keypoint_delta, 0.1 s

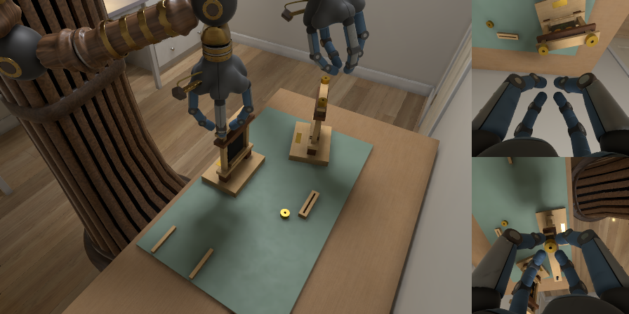R -42 484 584, 0 100 0, -4 0 100, 33, tips 0 -26 179, 26 0 179, 0 26 179, -26 0 179. L 255 391 693, 33 92 -21, -24 29 93, 26, tips 0 23 178, 23 0 179, 0 -23 179, -23 0 179. Base. Camera 720, -1 72 70, 100 2 0

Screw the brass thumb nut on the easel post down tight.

R500500499524499502478499500t500499501i499500500m500500501r500500501 L500500500499501504501499496t500501500i500500500m500500500r500500500 B500500500
